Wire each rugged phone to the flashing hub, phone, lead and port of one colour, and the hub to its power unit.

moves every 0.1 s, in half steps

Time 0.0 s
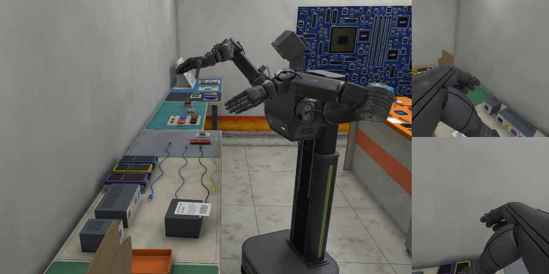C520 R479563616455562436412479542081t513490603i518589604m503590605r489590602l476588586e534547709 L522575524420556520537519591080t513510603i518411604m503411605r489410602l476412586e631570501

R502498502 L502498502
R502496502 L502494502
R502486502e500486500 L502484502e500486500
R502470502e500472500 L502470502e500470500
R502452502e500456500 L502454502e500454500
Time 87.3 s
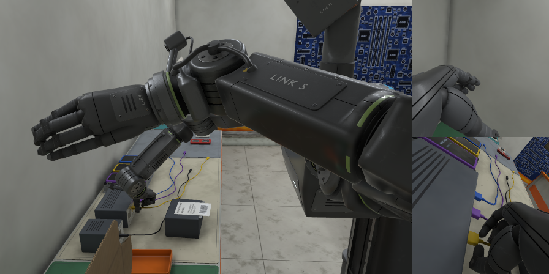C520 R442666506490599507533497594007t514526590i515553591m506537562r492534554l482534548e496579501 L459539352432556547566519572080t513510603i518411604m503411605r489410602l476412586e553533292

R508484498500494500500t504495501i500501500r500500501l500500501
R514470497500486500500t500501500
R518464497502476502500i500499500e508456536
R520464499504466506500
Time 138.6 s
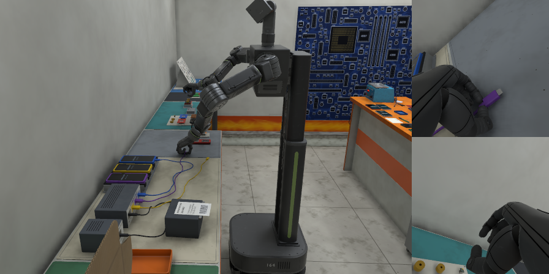C520 R468624777450584522428446544007t515525591i515553592m506537562r492534555l482533550e553565805 L470675649500600507600500497000t515471590i516453591m506463562r492466555l482467550e508584587

Lt500496500i500504500
Lt500499500i500504500
Lt500498499i500502499
Lt501494497i501506497m500500498r500500498l500500498
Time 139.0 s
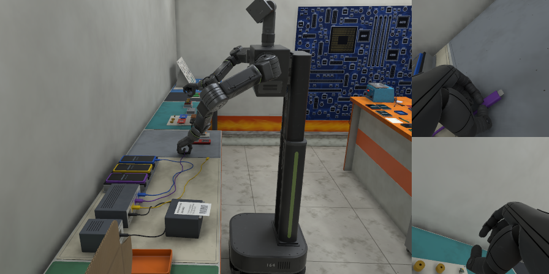C520 R467624777450584522428446544007t515525591i515553592m506537562r492534555l482533550e553565805 L470675649500600507600500497000t514470591i516455592m506463562r492466555l482467550e508584587

Lt501490495i502509495m500500497
L502498500t501491496i501508496r500500497l501500498
L502488500t501495498i501504498m500500497l501499498
L502472498r500500498e496480496
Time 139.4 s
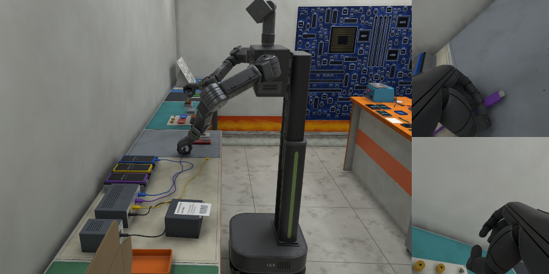C520 R467624777450584522428446544007t515525591i515553592m506537562r492534555l482533550e553565805 L470674649500600507600500497000t515469590i516456592m506463559r492466552l483467547e508584587

L502450494500494502500m500500497r500499498e495466488
L499430488500488502500l500500499
L497410478504480502500
L494402464510474501500
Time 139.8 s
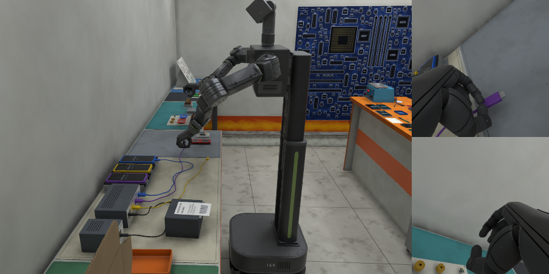C520 R467625777450584522428446544007t515525591i515553592m506537562r492534555l482533550e553565805 L470663647499600508600501504000t515469591i516456592m506463557r492465551l482466546e508578584

L491414446520472503500
L490436430530472504500e559468420
L485456419539472508500e573482418
L485470411543472510500e582490421
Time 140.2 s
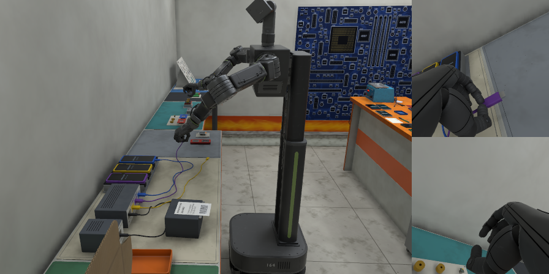C520 R468624777450584522428446544007t515525591i515553592m506537562r492534555l482533550e553565805 L468653638494597523598501519000t515469591i516456592m506463557r492465551l482466546e516573573

L483478407543470512500
L482482403541468512500
L482486395537466512500
L481486387535464514500
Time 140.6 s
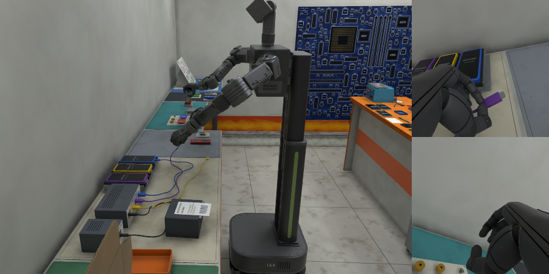C520 R468624777450584522428446544007t515525591i515553592m506537562r492534555l482533550e553565805 L464650623483590541593501536000t515469591i516456592m506463557r492465551l482466546e530572562

L479488377529460514500
L476492369525456513500
L472496365512454505500e541492480
L470500366500452498500e519486489
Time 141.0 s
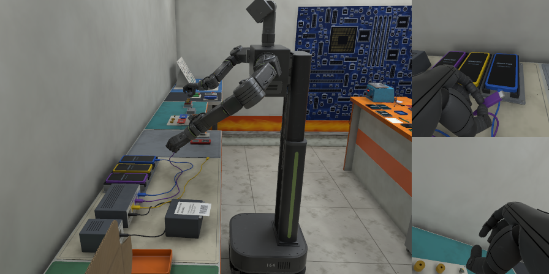C520 R468624777450584522428446544007t515525591i515553592m506537562r492534555l482533550e553565805 L460649604468583546583501556000t515469590i516456592m506463557r492465551l482466546e541572556

L470504370489454491500e504484496
L471506376483456485500e490488503
L473510387477460479500e480490507
L474512397474462473500e467492514
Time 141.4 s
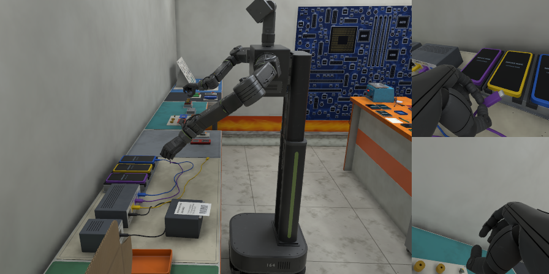C520 R467624777450584522428446544007t515525591i515553592m506537562r492534555l482533550e553565805 L455651584466589531568500573000t515469590i516456592m506463557r492465551l482466546e541570556

L476514405474464469500e455496521
L477518411474466465500e446498527
L477522417474468465500e438500534
L479528423476470465500
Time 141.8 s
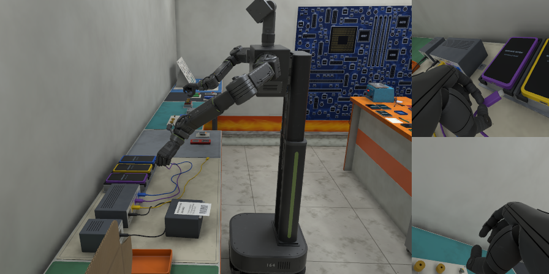C520 R467624777450584522428446544007t515525591i515553592m506537562r492534555l482533550e553565805 L452654570478597514554500584000t515469590i516456592m506463557r492465551l482466546e534570559

L482540431482472473500
L484552439489474481500
L489556451495478490500
L494550464498482496500
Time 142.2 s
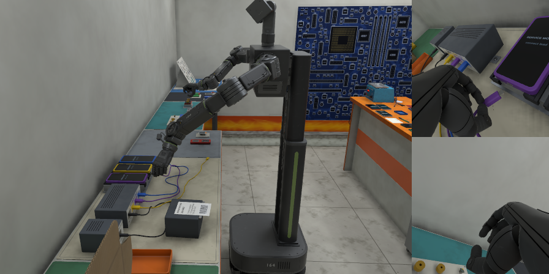C520 R467624777450584522428446544007t515525591i515553592m506537562r492534555l482533550e553565805 L449662560487599506542500591000t515469590i516456592m506463557r492465551l482466546e525573565

L497534478
hold
hold
hold
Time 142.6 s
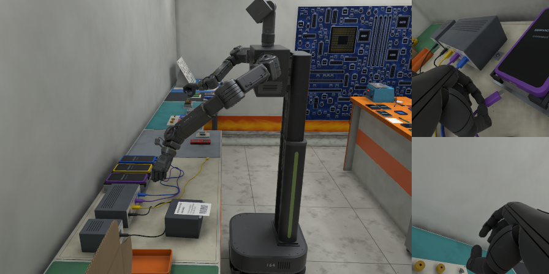C520 R468624777450584522428446544007t515525591i515553592m506537562r492534555l482533550e553565805 L449665558487599505538500592000t515469590i516456592m506463557r492465551l482466546e523576567

hold
L502498500500498500500t501494497i501506496
Lr499500499l500499499
L502498502496494500500t501493497i501507496
L500498506486486501500t501492496r499500500l500500501
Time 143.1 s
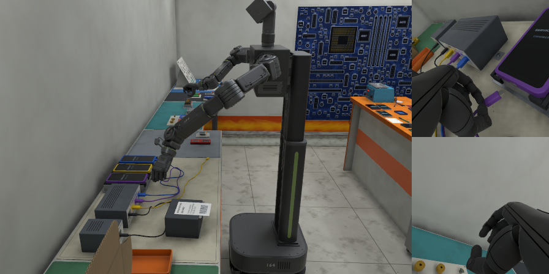C520 R467624777450584522428446544007t515525591i515553592m506537562r492534555l482533550e553565805 L449665558487599505537500593000t515468590i516456592m506463557r491465550l482466545e523576567

L499498510478478499500i501508495m500500501r500500501
L497498512472474500500t501491495i501509494
L497500514470470500500t501490495
L497500514468470500500t501489494i501510493
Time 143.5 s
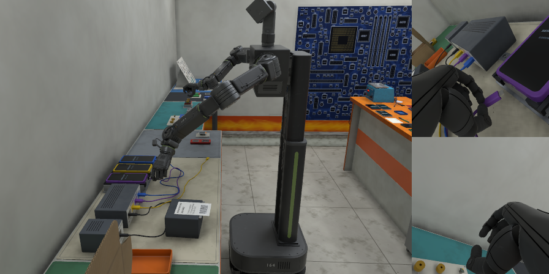C520 R467624777450584522428446544007t515525591i515553592m506537562r492534555l482533550e553565805 L448665559488599491526512596000t515468590i518456592m506463557r492465551l482466547e519578572

L497498514468468500500
L497498512468468500500t502488493i501511493l500500499
L497498512470470500500i502512492
L499500512472472500500t502487492m500500499r500500499
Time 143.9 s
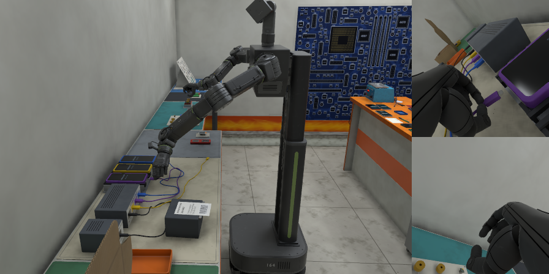C520 R467624777450584522428446544007t515525591i515553592m506537562r492534555l482533550e553565805 L448665560491596473510528596000t514468590i516456592m506463557r492465551l482466546e512583581

L499498510478478499500
Lt502485491i503513490
L502498504
Li503515489
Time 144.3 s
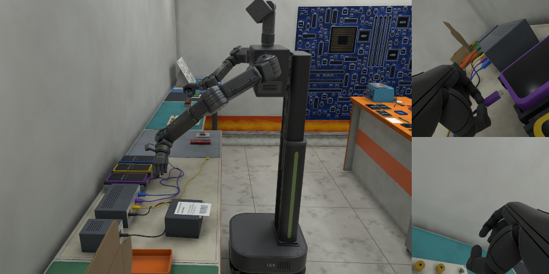C520 R467624777450584522428446544007t515525591i515553592m506537562r492534555l482533550e553565805 L447665561494593464501537593000t514468590i516456592m506463557r492466550l482466546e509586588

Lt503484490m500500499r500499499
hold
Lt503483489i503516488l501500499
L500500500498500498500t503482488i504517487e491500517
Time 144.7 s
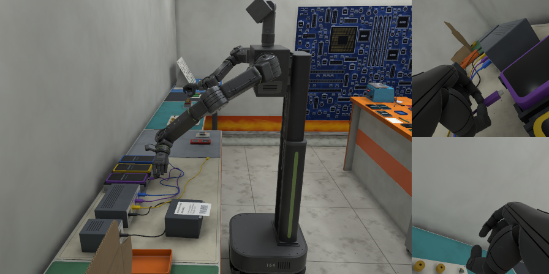C520 R468624777450584522428446544007t515525591i515553592m506537562r492534555l482533550e553565805 L447665561495593463501537593000t514468590i516456592m506463556r492465549l482466545e509586588

L496500502494496494500e486506535
L492498504494496492500t503481487i504518486m500500499r500500499l500499499
L490498505494496494500
L492496502t504480486i505519485
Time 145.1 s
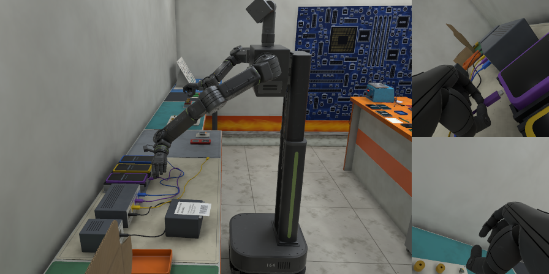C520 R467624777450584522428446544007t515525591i515553592m506537562r492534555l482533550e553565805 L446665562498592461500539592000t514468590i516456592m506463555r492465549l482466544e507587592

L494498500
L494498500t504479485i505520484
L492498500t504478484i505520483m500499499
L490498503i505521482r500499499
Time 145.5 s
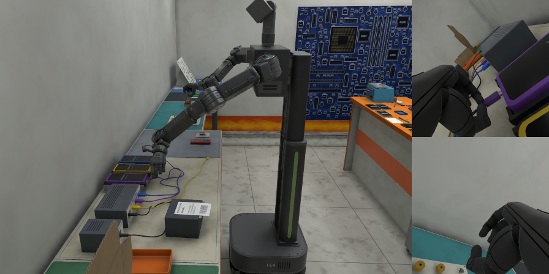C520 R468624777450584522428446544007t515525591i515553592m506537562r492534555l482533550e553565805 L445665562499592460500540592000t514468591i516456592m506463555r492465549l482465544e506589595

L488498503t505477483i506521481l500500499
L486500503t505476482i506522480
L484500503
L482500505t506475481i506523479m500500499
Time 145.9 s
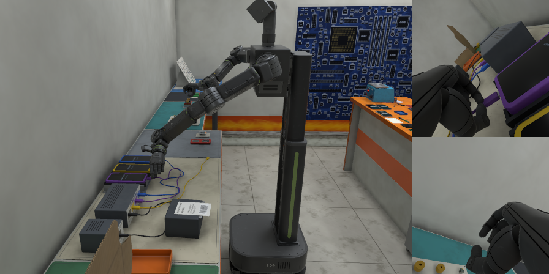C520 R468624777450584522428446544007t515525591i515553592m506537562r492534555l482533550e553565805 L444665562499591460499540592000t513467591i516456592m506462554r492464548l482465543e506590597

L482500505
L484500505
L486498505t507476480i507524477r500500499
hold
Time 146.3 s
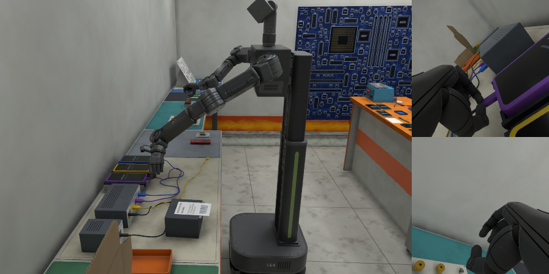C520 R468624777450584522428446544007t515525591i515553592m506537562r492534555l482533550e553565805 L443665562499592460499540592000t513466591i516456593m506462553r492464547l482465543e505591600

hold
hold
L496498500
L504498498500500500500t505482486i505518484m499501502r500501501l500500501
L506498498t503496496i501504494m499500505r500501503l500501503
